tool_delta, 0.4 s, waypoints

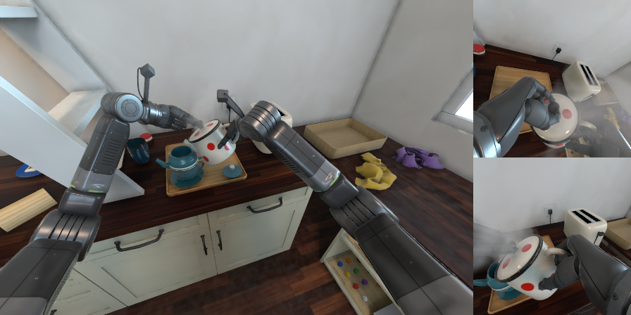R -36 322 518, -57 78 25, 31 -8 95, 21, tips 14 2 126, 21 42 62, 6 33 89, -11 65 121, -34 78 112. L -130 279 542, 86 48 15, 30 -25 -92, 13, tips 15 -27 124, 15 -63 125, 6 -45 63, -10 -42 56, -22 -42 51. Base. Head 0 38. Camera 561, 0 62 78, 100 0 0

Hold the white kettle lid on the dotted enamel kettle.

R511501492499493499485t502507501i500500496m500500500r501497500l500500500 L499498493496507497487t501489497i501510497m500501501r500500500l501501501
